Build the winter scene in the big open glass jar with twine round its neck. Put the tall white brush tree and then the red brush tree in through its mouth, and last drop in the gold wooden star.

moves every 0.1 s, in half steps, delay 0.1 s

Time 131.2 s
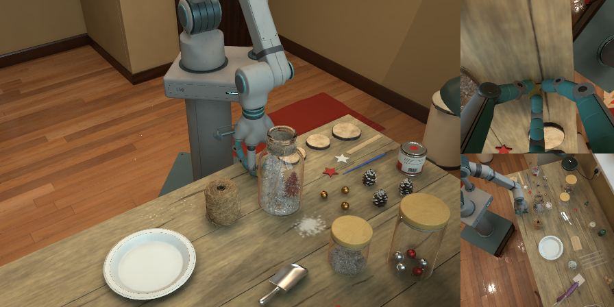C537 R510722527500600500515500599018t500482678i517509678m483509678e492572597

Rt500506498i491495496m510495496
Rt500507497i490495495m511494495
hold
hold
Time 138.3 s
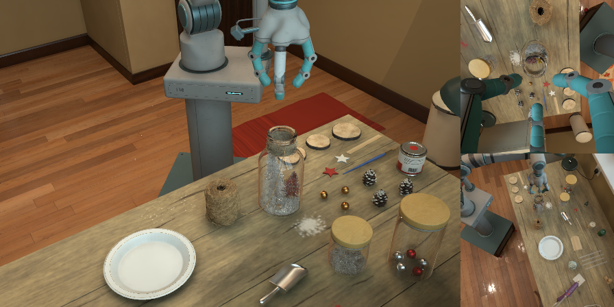C537 R525636493500600500515500599060t500460679i534520679m466520679e492569595

done
